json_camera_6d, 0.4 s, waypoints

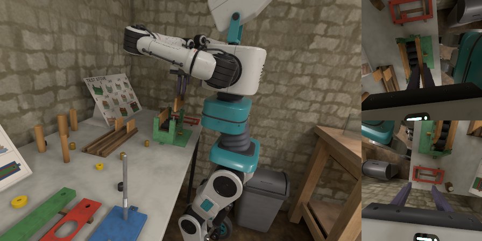R 90 -241 1143, -10 93 34, -97 -17 19, 68. L -2 -120 930, -11 94 34, 97 18 -19, 11. Base. Camera 430, 10 -93 -34
{"right": {"position": [0.090, -0.241, 1.143], "rotation": [-0.234, 0.313, -0.920, -0.967, -0.173, 0.187], "gripper": 0.068}, "left": {"position": [-0.002, -0.120, 0.930], "rotation": [0.237, -0.303, 0.923, 0.966, 0.180, -0.188], "gripper": 0.011}, "base": [0.000, 0.000, 0.000]}

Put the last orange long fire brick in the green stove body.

{"right": {"position": [0.090, -0.241, 1.143], "rotation": [-0.234, 0.313, -0.920, -0.967, -0.173, 0.187], "gripper": 0.068}, "left": {"position": [-0.005, -0.088, 0.942], "rotation": [0.237, -0.306, 0.922, 0.966, 0.178, -0.189], "gripper": 0.000}, "base": [0.000, 0.000, 0.000]}
